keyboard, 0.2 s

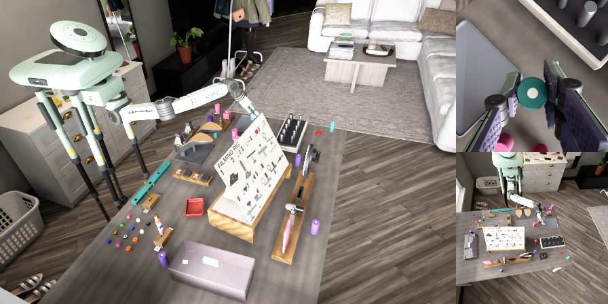R 95 875 1463, 51 84 20, 37 -1 -93, 23. Base. Camera 1063, -4 62 78, 100 6 0

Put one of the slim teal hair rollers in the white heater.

> x8 B 58 10 -1.4
